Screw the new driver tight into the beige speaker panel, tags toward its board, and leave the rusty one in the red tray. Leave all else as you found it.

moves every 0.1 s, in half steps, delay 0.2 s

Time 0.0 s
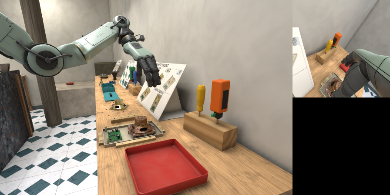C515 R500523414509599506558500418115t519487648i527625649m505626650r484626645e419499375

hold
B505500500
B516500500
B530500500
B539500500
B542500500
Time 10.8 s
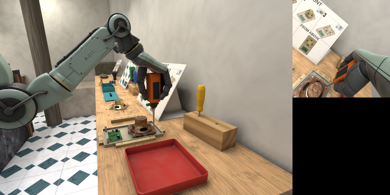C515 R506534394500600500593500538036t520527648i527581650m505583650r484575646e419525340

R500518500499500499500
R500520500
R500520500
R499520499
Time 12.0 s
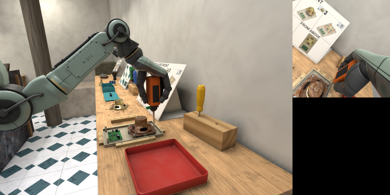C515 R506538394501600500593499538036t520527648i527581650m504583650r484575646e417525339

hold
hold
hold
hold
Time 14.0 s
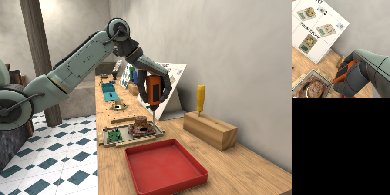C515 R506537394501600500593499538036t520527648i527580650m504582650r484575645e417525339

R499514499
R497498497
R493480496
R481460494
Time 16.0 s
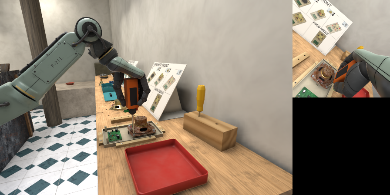C515 R486538387501600500592499538036t520527648i527581650m504583650r484575646e401529330

R501522499
hold
hold
hold
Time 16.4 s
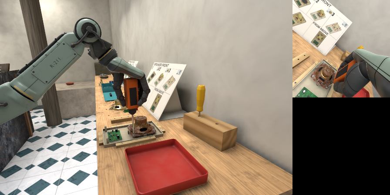C515 R486538387502600500592498538036t520527648i527581650m504582650r484575645e401529330

hold
hold
hold
hold
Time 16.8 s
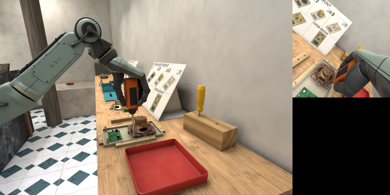C515 R486538387501600500592499538036t520527648i527581650m504582650r484575645e401529330

hold
hold
hold
hold
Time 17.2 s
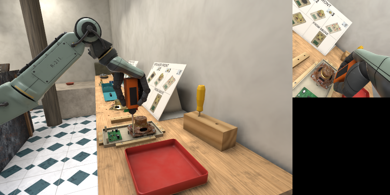C515 R486538387501600500592499538036t520527648i527581650m504582650r484575645e401529330

hold
hold
hold
hold
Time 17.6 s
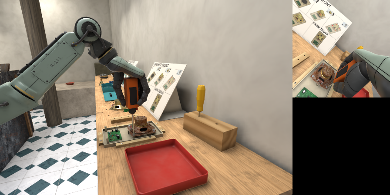C515 R486537387501600500592499538036t520527648i527581650m504582650r484575645e401529330

hold
hold
hold
hold
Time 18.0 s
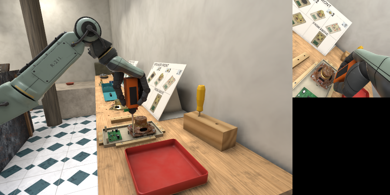C515 R486537387502600500592498538036t520527648i527581650m504582650r484575645e401529330

hold
hold
hold
hold
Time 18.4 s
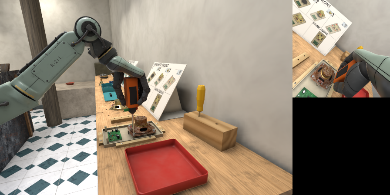C515 R486537387502600500592498538036t520527648i527581650m504582650r484575645e401529330

hold
hold
R500518500
R499504499
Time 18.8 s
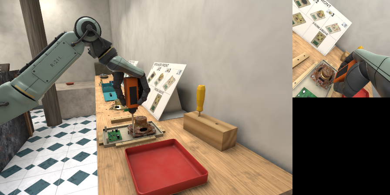C515 R486537387502600500592498538036t520527648i527581650m504582650r484575645e401529330

R500486500
R497466503501500501500
R488456519
R479464538503498500500
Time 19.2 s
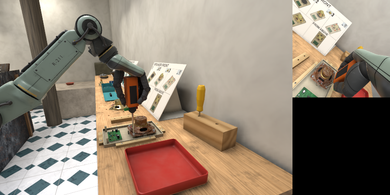C515 R486535387501600500592499538036t520527648i527581650m504583650r484575645e402529331

R472482561
R469498575
R478512569497500500500
R491522551497502500500
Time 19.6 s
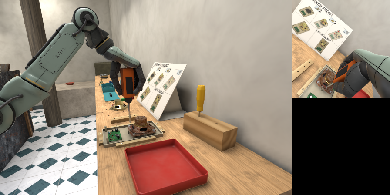C515 R481529397501600501592499539036t520527648i527581650m504583650r484575645e406528336

R500524527
R500522508
R500514500
hold
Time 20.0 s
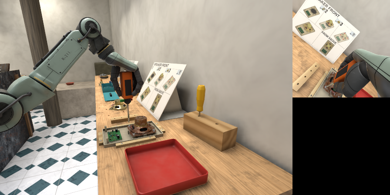C515 R479534407501600500593500538036t520527648i527581650m504583650r484575645e406527340

hold
hold
R501504499
R501510499
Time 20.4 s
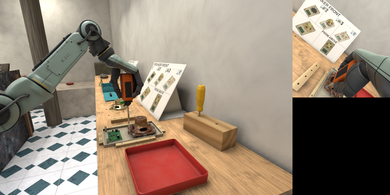C515 R479536407501600500592499538036t520527648i527581650m504583650r484575645e405528339

R500514500
R500516500
R499516499
R499520499
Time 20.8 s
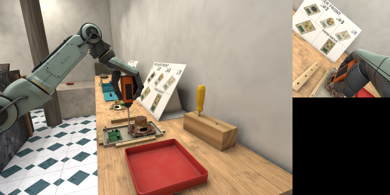C515 R479538407501600500592499538036t520527648i527581650m504583650r484575645e405528338

R500522500
hold
hold
R500522497
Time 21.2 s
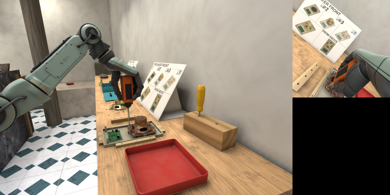C515 R479538407501600501592499538036t520527648i527581650m504582650r484575645e404528338

R500522497500500500500
hold
hold
hold
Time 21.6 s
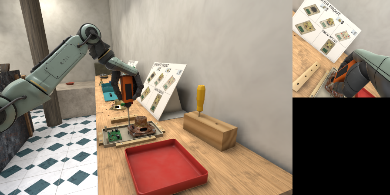C515 R479538407501600501593498538036t520527648i527581650m504582650r484575645e404528338

hold
hold
hold
hold
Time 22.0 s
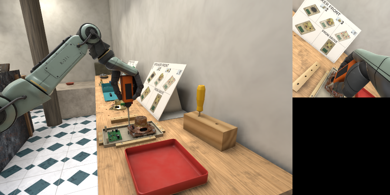C515 R479538407501600501593498538036t520527648i527581650m504582650r484575645e404528338

hold
hold
hold
hold
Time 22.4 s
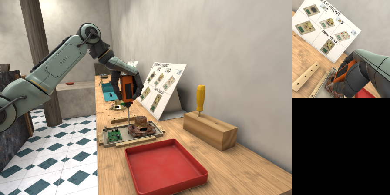C515 R479537407501600501593498538036t520527648i527581650m504582650r484575645e404528338

hold
hold
hold
hold
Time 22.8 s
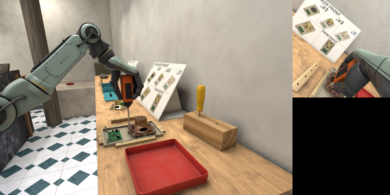C515 R479537407501600501593498538036t520527648i527581650m504582650r484575645e404528338

hold
hold
hold
hold
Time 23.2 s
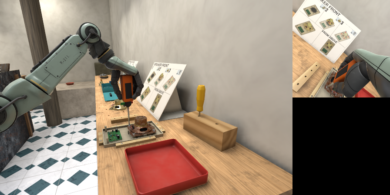C515 R479537407502600501593498538036t520527648i527581650m504582650r484575645e405528338

hold
hold
hold
R500514497
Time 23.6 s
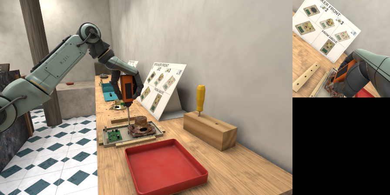C515 R479537407502600501593498538036t520527648i527581650m504582650r484575645e404528338

R501498499
R509480502
R519460506
R546458515
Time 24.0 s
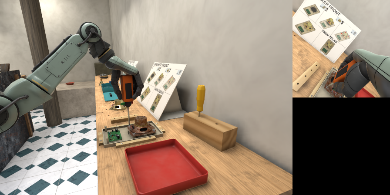C515 R479537407501600500593499538036t520527648i527581650m504583650r484575645e405528338

R573472524
R579496526
R568514524
R542524514
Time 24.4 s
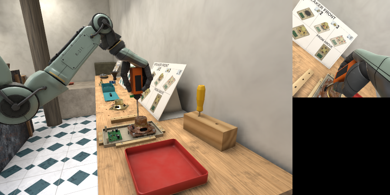C515 R491530411501600500593499538036t520527648i527581650m504583650r484575645e414525346

R514524505
R501514499
R499504499
hold
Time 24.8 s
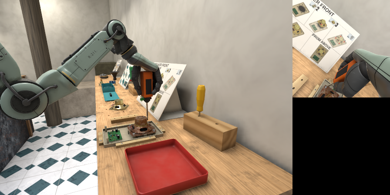C515 R499535414500600500592500538036t520527648i527581650m504583650r484575645e419523348

hold
R500504500
R500510500
R500516500
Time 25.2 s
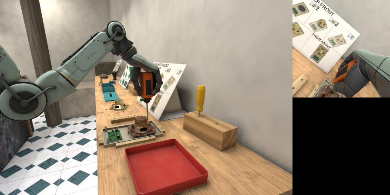C515 R499535414501600500592499538036t520527648i527581650m504583650r484575645e418523348

R500518500
R499516499
R499522499
hold
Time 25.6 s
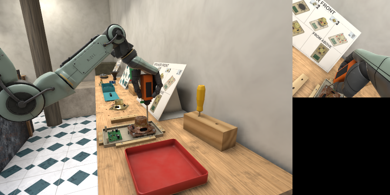C515 R499538414501600501593499538036t520527648i527581650m504582650r484575645e417523347

hold
hold
hold
hold
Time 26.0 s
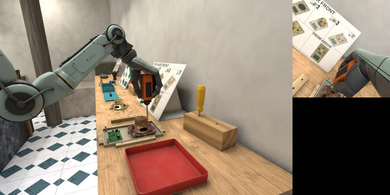C515 R499538414502600501593498538036t520527648i527581650m504582650r484575645e417523347

hold
hold
hold
hold
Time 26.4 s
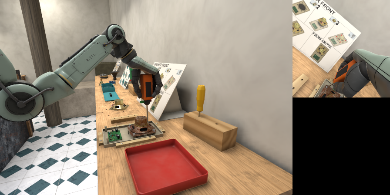C515 R499538414502600501593498538036t520527648i527581650m504582650r484575645e417523347

hold
hold
hold
hold
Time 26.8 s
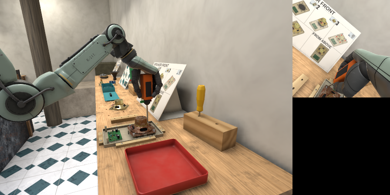C515 R499537414502600501593498538036t520527648i527581650m504582650r484575645e417523347

hold
hold
hold
hold
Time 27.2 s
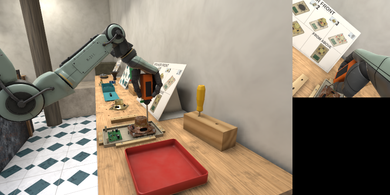C515 R499537414502600501593498538036t520527648i527581650m504582650r484575645e417523347

hold
hold
hold
hold
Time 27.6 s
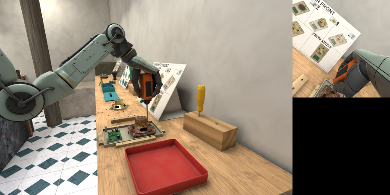C515 R499537414502600501593498538036t520527648i527581650m504582650r484575645e418523347

hold
hold
hold
hold
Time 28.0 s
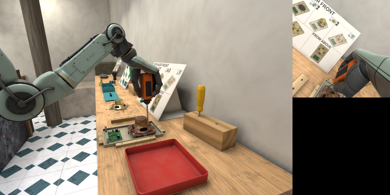C515 R499537414502600501593498538036t520527648i527581650m504582650r484575645e418523347

hold
hold
hold
hold
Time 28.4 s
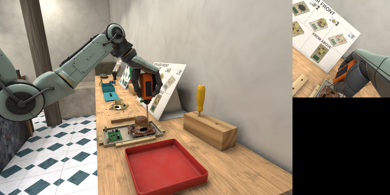C515 R499537414502600501593498538036t520527648i527581650m504582650r484575645e417523347

hold
hold
hold
hold
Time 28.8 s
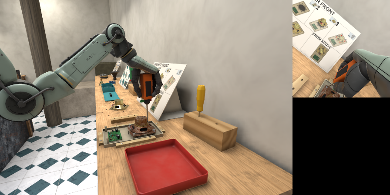C515 R499537414502600501593498538036t520527648i527581650m504582650r484575645e417523347

hold
hold
hold
hold
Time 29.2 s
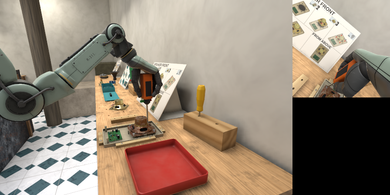C515 R499537414502600501593498538036t520527648i527581650m504582650r484575645e418523347

hold
hold
hold
hold
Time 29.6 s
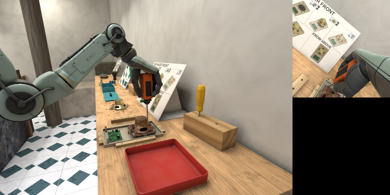C515 R499537414502600501593498538036t520527648i527581650m504582650r484575645e418523347

hold
hold
hold
hold
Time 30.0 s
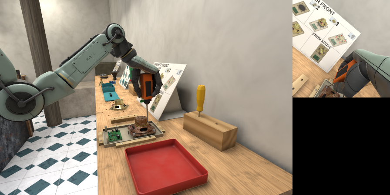C515 R499537414502600501593498538036t520527648i527581650m504582650r484575645e418523347

hold
hold
hold
hold
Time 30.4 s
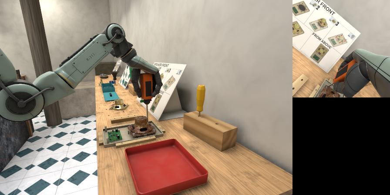C515 R499537414502600501593498538036t520527648i527581650m504582650r484575645e417523347

hold
hold
hold
hold
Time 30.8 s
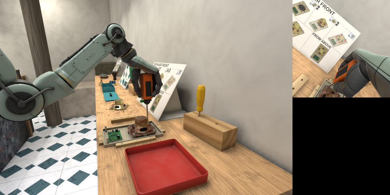C515 R499537414502600501593498538036t520527648i527581650m504582650r484575645e417523347

hold
hold
hold
hold
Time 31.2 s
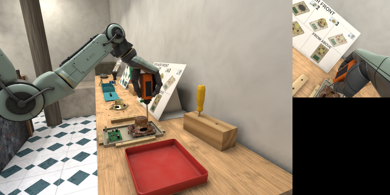C515 R499537414502600501593498538036t520527648i527581650m504582650r484575645e417523347

hold
hold
hold
hold
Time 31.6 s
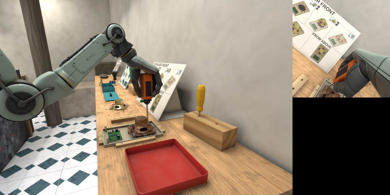C515 R499537414502600501593498538036t520527648i527581650m504582650r484575645e417523347

hold
R501516499
R501502499
R504486496500498500500
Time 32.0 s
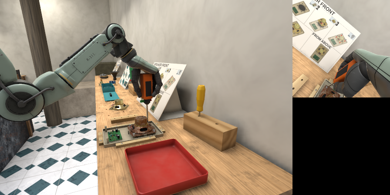C515 R499537414501600501593498538036t520527648i527581650m504582650r484575645e418523347

R512472490503494500500
R531458475504484501500
R549458458504472501500
R564462448503466503500
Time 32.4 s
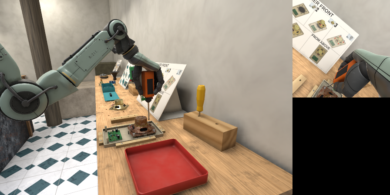C515 R501533412501600502591499541036t520527648i527581650m504583650r484575645e419523348

R571466446501464501500
R574468446500464500500
R573472444499464499500
R575474444499464499500
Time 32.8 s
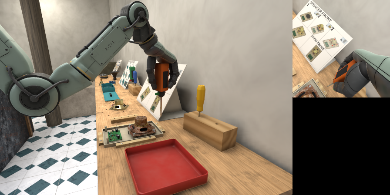C515 R516525401499600503577499564036t520527648i527581650m504583650r484575645e431519345

R577478446499464499500
R577482451498466496500
R579482455498466496500
R577484460498466496500
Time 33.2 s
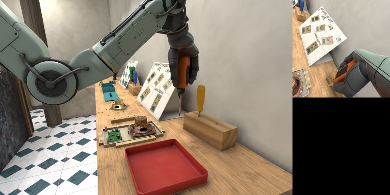C515 R532521389499600502556499583036t520527648i527581650m504583650r484575646e448511341

R576488464500466497500
R568496473500470497500
R559502480500476497500
R550508486500480500500
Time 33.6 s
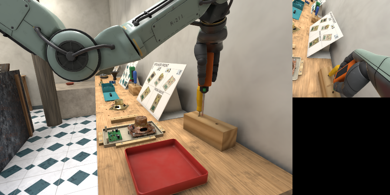C515 R551518380501600501530499595036t520527648i527581650m504583650r484575646e468494336

R535512491500486500500
R518516495500494497500
R507512498500498497500
R500502500
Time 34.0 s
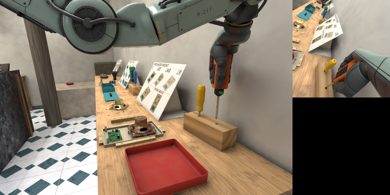C515 R559521378500600501519499598036t520527648i527581650m504583650r484575646e475484335

hold
hold
R499506499
R497514500
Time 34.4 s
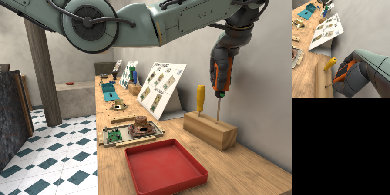C515 R560522378501600501519499598036t520527648i527581650m504583650r484575646e476484335

R497524500
R500532500501500501500
R499540499
R499544499
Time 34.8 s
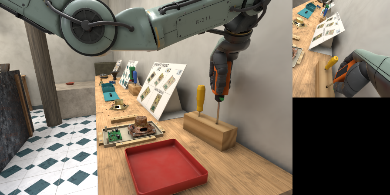C515 R560527378500600502519498598036t520527648i527581650m504582650r484575645e475485335

R497562500
R503562503
R501534501
R496516499
